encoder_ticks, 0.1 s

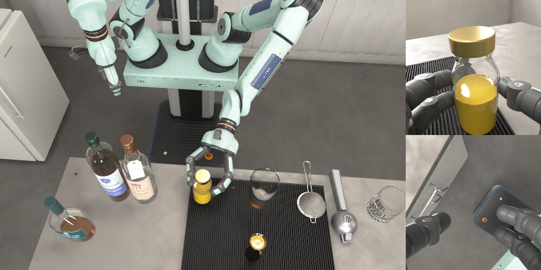R joints -75 54 -104 87 -4 116 87, 507 -149 235, 0 -1 -100, -86 -51 0, 56, tips 0 -40 176, 15 39 178, -15 39 178. L joints 22 32 29 120 8 -40 64, 757 155 81, 90 -29 -31, -31 -95 0, 51, tips 0 40 176, 15 -33 178, -15 -33 178. Torso joints 511. Camera 1177 190 956, -56 -5 -82, -8 100 0
1191,2661,869,3041,1997,3372,3034,56,0,-40,176,15,39,178,-15,39,178,2304,2413,2376,3412,2140,1594,2781,51,0,40,176,15,-33,178,-15,-33,178,511

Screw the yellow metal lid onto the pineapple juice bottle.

1192,2661,869,3041,1997,3372,3034,57,0,-41,176,15,39,178,-15,39,178,2304,2415,2376,3412,2140,1594,2781,36,0,16,170,15,-12,171,-15,-12,172,511
